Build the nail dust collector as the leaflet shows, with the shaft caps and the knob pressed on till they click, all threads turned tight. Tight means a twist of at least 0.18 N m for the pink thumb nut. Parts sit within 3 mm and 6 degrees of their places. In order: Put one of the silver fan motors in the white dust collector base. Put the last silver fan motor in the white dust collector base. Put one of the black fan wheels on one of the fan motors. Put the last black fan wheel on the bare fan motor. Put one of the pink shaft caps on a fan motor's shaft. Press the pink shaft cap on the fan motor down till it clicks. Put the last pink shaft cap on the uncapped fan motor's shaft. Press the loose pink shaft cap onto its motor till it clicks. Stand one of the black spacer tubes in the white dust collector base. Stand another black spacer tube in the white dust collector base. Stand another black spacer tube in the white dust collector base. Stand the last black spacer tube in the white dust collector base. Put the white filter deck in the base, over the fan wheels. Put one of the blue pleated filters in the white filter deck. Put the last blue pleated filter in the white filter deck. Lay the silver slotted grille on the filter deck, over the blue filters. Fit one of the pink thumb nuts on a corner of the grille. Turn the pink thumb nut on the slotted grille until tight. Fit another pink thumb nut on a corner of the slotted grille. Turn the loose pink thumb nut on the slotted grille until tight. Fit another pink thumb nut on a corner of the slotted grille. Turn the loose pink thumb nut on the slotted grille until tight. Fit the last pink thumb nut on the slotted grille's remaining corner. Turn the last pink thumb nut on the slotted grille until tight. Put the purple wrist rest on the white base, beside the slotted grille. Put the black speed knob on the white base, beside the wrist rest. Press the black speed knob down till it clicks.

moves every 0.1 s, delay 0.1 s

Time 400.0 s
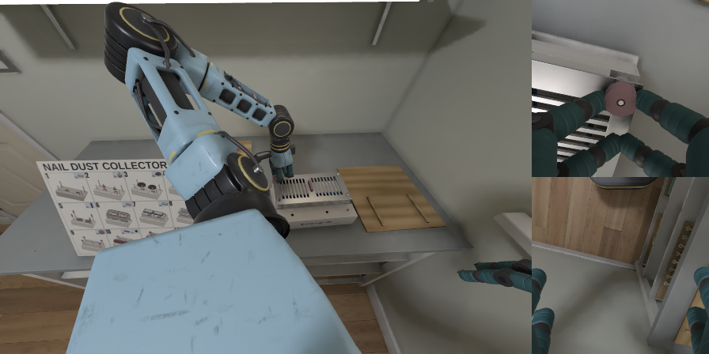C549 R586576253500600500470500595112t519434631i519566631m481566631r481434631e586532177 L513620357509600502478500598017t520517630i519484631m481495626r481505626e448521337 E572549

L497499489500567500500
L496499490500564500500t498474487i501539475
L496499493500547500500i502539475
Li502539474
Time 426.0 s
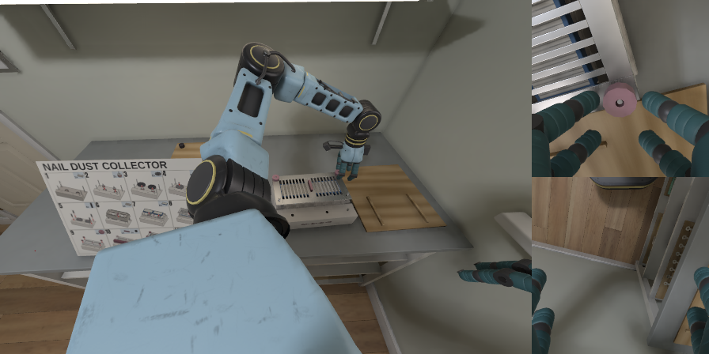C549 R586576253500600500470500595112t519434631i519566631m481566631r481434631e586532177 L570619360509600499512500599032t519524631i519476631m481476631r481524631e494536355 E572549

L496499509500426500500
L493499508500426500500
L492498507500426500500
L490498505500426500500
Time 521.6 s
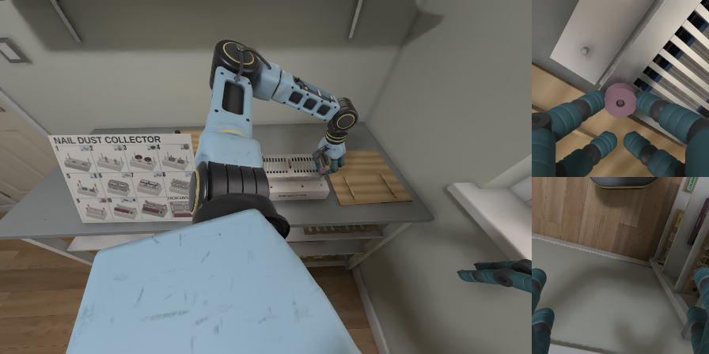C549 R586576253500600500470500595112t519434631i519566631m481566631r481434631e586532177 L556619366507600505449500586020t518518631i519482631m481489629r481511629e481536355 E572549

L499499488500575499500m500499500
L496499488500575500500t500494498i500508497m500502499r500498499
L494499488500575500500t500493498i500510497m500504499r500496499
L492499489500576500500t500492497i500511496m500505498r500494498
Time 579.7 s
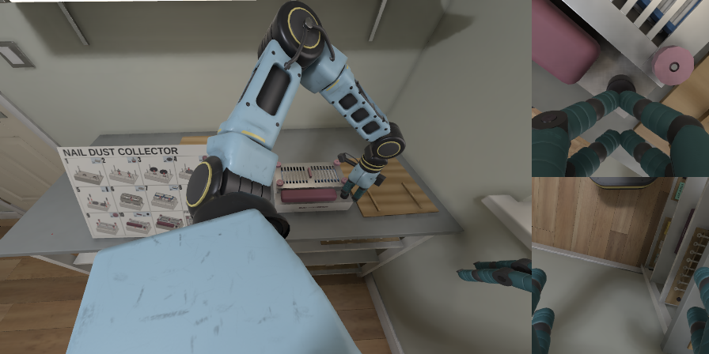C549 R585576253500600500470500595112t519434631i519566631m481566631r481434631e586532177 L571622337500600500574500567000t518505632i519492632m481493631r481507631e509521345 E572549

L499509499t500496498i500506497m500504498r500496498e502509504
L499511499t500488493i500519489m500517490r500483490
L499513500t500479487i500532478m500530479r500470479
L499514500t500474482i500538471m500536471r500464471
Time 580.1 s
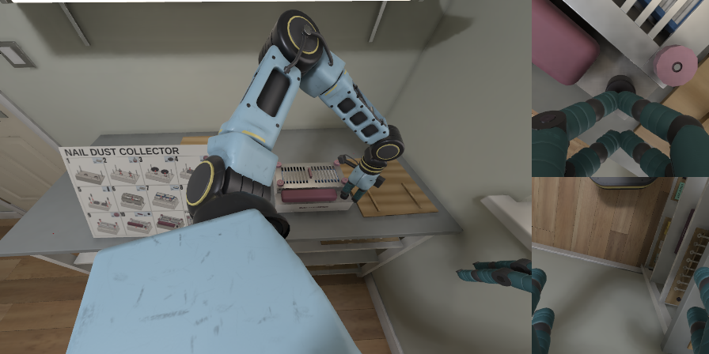C549 R586576253500600500470500595112t519434631i519566631m481566631r481434631e587532178 L572623338500600501574499567000t519504630i519493630m481495630r481505630e510524347 E572549

L499514500t500475483
Lm500535472r500465472
hold
hold
L499505501t500479486i500533476m500531476r500469476
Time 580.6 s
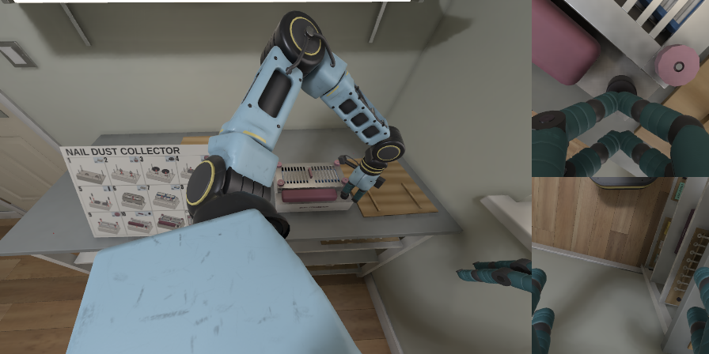C549 R586576253500600500470500595112t519434631i519566631m481566631r481434631e587532178 L572623338499600502574499567000t519503630i519494630m481495630r481505630e511525347 E572549

L499497501t500495495i500516490m500514490r500486490
L499490501t500513501i500492500m500491500r500509500
L499484500t500520501i500483501m500482501r500518501
L498484498t500517502i500483502
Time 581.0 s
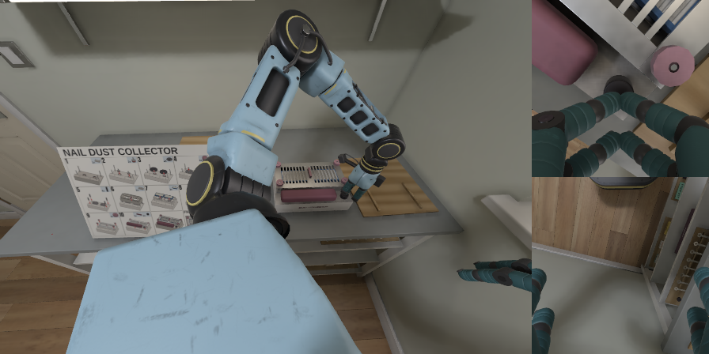C549 R586576253500600500470500595112t519434631i519566631m481566631r481434631e586532177 L571622337499600501574500567000t518509629i519493629m481493629r481507629e508524346 E572549

hold
hold
hold
hold
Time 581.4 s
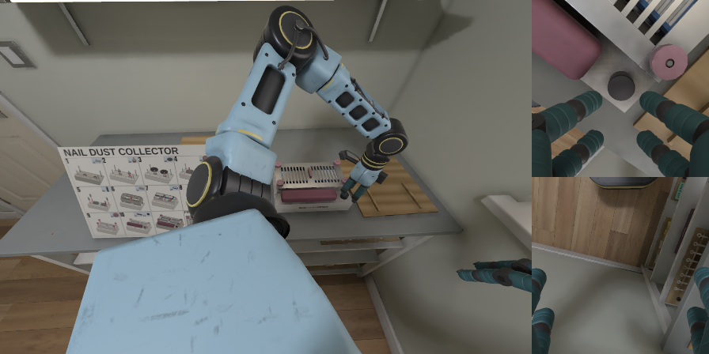C549 R585576253500600500470500595112t519434631i519566631m481566631r481434631e586532177 L571619337500600500574500567029t518523631i519478631m481478631r481522631e506523347 E572549

hold
hold
L494487497t500506500i500494500m500494500r500506500
L489474497t500511500i500488500m500489500r500511500
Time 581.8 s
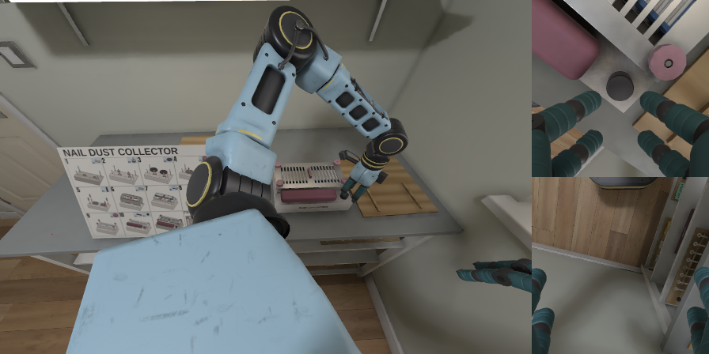C549 R585576253500600500470500595112t519434631i519566631m481566631r481434631e586532177 L571619337500600500574500567029t518523631i519477631m481477631r481523631e506523347 E572549

L482459501i500489500e470488502
L477451507e462489502
L475446515e458493503
L475446521t500501500m500498500e459498503
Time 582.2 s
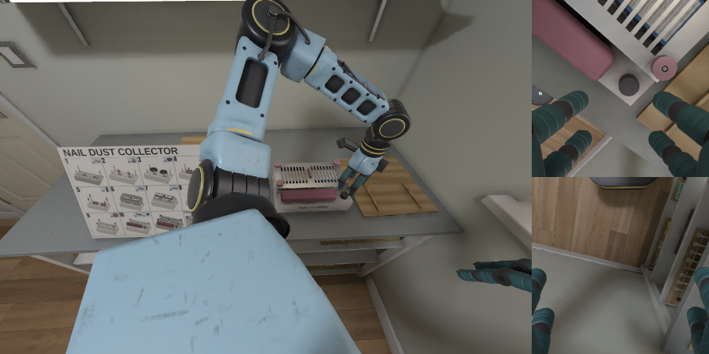C549 R585576253500600500470500595112t519434631i519566631m481566631r481434631e586532177 L565605338501600500574499568050t518533631i519467631m481467631r481533631e497520348 E572549

L479447527e465500502
L482449529e473500501
L487455526e483498499
L491464521
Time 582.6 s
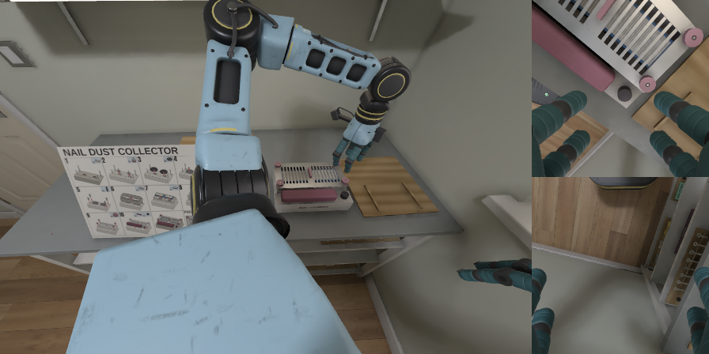C549 R586576253500600500470500595112t519434631i519566631m481566631r481434631e586532177 L559588347501600500574499567052t518534631i519466631m481466631r481533631e484520349 E572549

L495477513
hold
hold
hold
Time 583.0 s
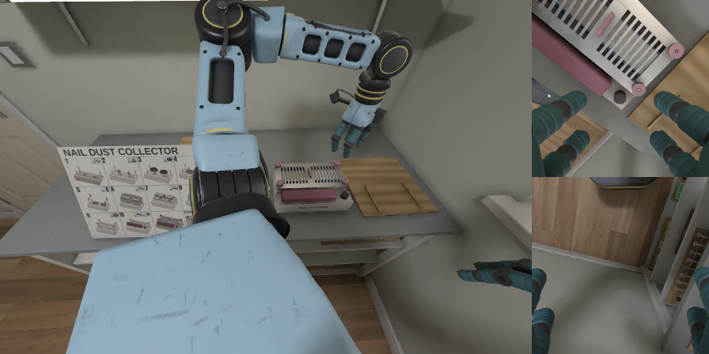C549 R586576253500600500470500595112t519434631i519566631m481566631r481434631e586532177 L558581352501600500574500567052t518534631i519466631m481466631r481534631e481519348 E572549

hold
hold
hold
hold
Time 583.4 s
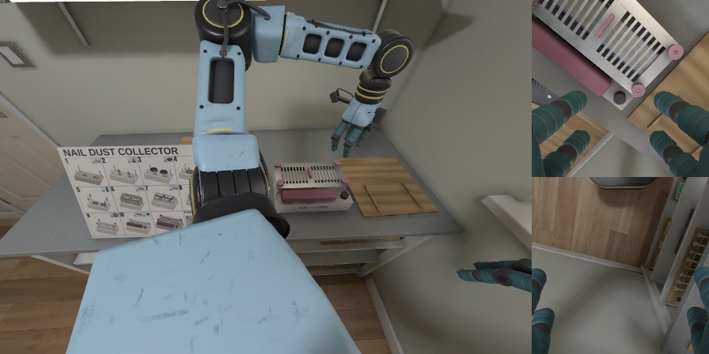C549 R585576253500600500470500595112t519434631i519566631m481566631r481434631e586532177 L558581352500600500574500567052t518534631i519466631m481466631r481534631e481519348 E572549

hold
hold
hold
hold
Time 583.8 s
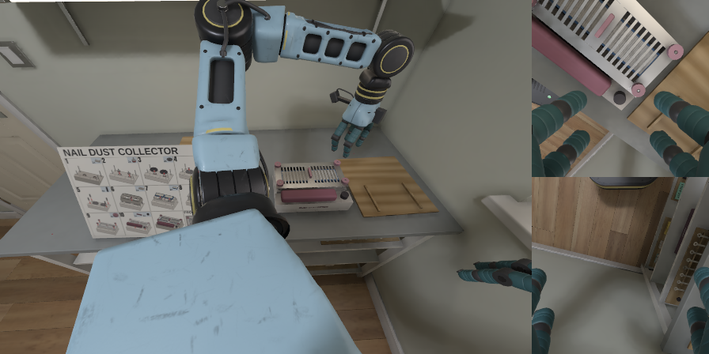C549 R585576253500600500470500595112t519434631i519566631m481566631r481434631e586532177 L558581352500600500574500567052t518534631i519466631m481466631r481534631e481519348 E572549

done
